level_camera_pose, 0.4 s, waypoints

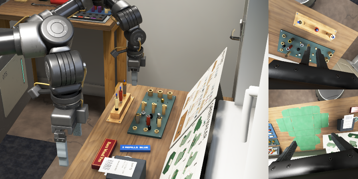R -150 640 836, 0 100 0, 14 0 99, 110. L 6 876 1588, 0 100 0, 9 0 100, 19. Base. Camera 1022, 0 50 87, 100 -1 0
R463660459500600500514500599110 L502719647500600500509500600019 B500500500

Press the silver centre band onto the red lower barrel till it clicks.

R462660459 L511728633500600500501500600019
